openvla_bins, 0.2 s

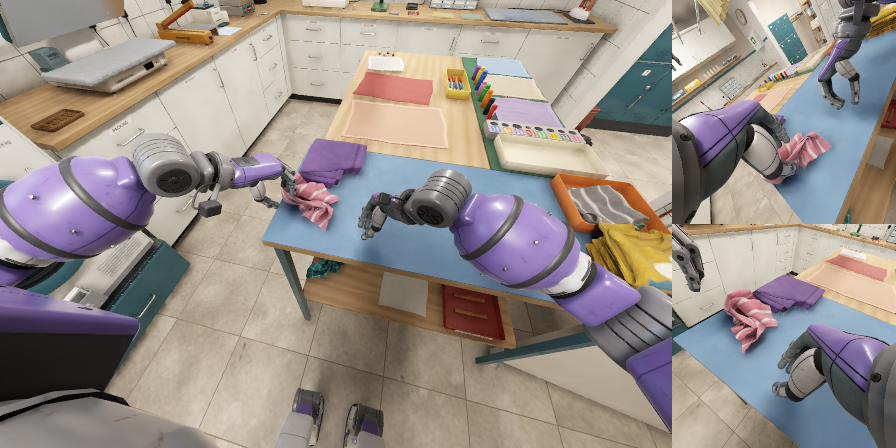R 69 13 540, -39 66 64, -3 -70 71, 22, tips 15 28 124, 21 65 125, 4 66 125, -13 66 121. L -120 -61 502, 19 44 88, -71 68 -18, 30, tips 15 -24 124, 21 -69 126, 4 -69 125, -13 -70 122. Base. Camera 501, 0 -60 -80

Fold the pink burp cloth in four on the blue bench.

111 127 117 165 106 97 58 128 128 128 128 128 128 128 128 128 128 128 128 128 128 128 128 128 128 79 128 128 128 128 128 128 128 128 128 128 128 128 128 128 128
